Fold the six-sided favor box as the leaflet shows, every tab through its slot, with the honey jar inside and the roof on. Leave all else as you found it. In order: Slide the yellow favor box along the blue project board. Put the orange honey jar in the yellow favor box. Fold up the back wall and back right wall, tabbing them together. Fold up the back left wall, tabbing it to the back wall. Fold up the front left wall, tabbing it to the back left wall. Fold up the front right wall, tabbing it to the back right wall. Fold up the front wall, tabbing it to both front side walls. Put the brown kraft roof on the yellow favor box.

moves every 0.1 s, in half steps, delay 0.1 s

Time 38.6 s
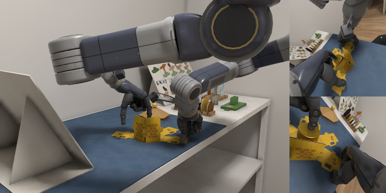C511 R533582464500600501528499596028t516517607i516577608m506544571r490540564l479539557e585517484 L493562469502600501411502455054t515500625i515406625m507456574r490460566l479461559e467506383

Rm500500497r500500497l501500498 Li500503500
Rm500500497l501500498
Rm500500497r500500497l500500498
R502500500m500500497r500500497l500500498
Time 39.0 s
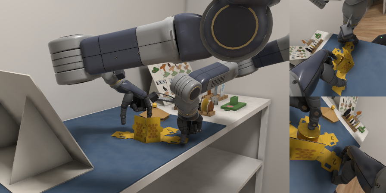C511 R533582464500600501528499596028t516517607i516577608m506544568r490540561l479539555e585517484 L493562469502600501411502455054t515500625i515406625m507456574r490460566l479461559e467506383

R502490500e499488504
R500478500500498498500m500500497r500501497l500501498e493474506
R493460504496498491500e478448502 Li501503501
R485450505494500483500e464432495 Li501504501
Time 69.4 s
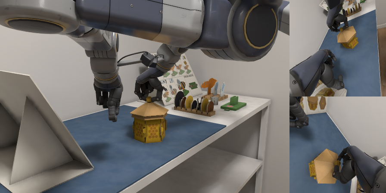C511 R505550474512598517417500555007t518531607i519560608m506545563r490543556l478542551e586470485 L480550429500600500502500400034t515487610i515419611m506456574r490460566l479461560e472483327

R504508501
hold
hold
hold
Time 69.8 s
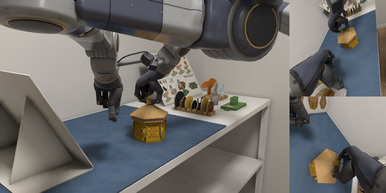C511 R505551474511598517417500555007t518531607i519560608m506545563r490543556l478542551e586470485 L480550429500600500502500400034t515487610i515419611m506456574r490460566l479461560e472483327

R504500501t500503499i501494497
R504498501t500500501i500499500
R504492501t500498500i500501500
R504484501t500497500i500503500
R515458501498500502500t500496499i500504499
R533436501495500503500t499493500i499509499m500499503r500499502l500499501e548476515
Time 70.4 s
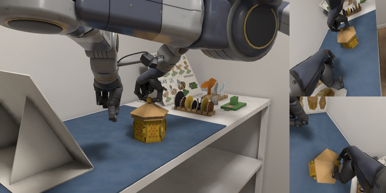C511 R505547475511598517417500555012t518528607i518563608m506545563r490543556l478542551e588468486 L480550429500600500502500400034t515487610i515419611m506456574r490460566l479461560e472483327

R567436507489500506500t498491499i498514499m500499506r500496504l501497503e590504541
R599446513482500512500t498491500i498511500r500499505l500499504e627516550
R616452517480502514500m500500506r500499503l500499503e651514541
R611458514480500514500m500500505r500501505l500499506e650530526
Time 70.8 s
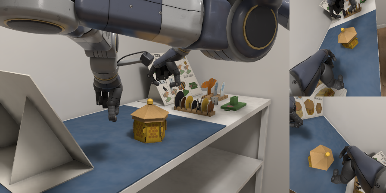C511 R520536476505600508417500556027t516518607i517576608m506544568r490541560l478540554e605468493 L480550429500600500502500400034t515487610i515419611m506456574r490460566l479461560e472483327

R569476506487500507500m500499505e595528513
R525492501
Rr500500502
R498500498m500500501l501500501
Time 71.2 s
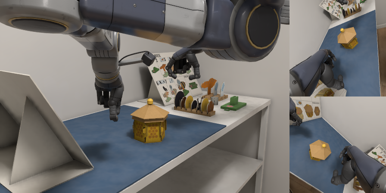C511 R532531477500600500417500556028t516517607i516577608m506543574r490541564l478539559e626472496 L480550429500600500502500400034t515487610i515419611m506456574r490460566l479461560e472483327

Rr500499501
Rr500499501
hold
R504500499
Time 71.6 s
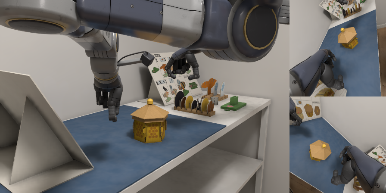C511 R532531477501600500417500556028t516517607i516577608m506543574r490540566l479539560e626472496 L480550429500600500502500400034t515487610i515419611m506456574r490460566l479461560e472483327

hold
hold
hold
R504498499
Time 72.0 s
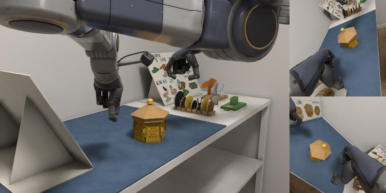C511 R532531478501600500417500556028t516517607i516577608m506543574r490540566l479539560e626472496 L480550429500600500502500400034t515487610i515419611m506456574r490460566l479461560e472483327

hold
hold
hold
hold
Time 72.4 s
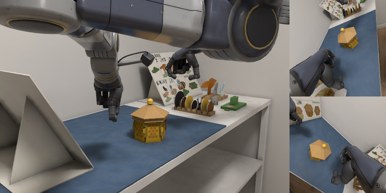C511 R532531478501600500417500556028t516517607i516577608m506543574r490540566l479539560e626472496 L480550429500600500502500400034t515487610i515419611m506456574r490460566l479461560e472483327

done
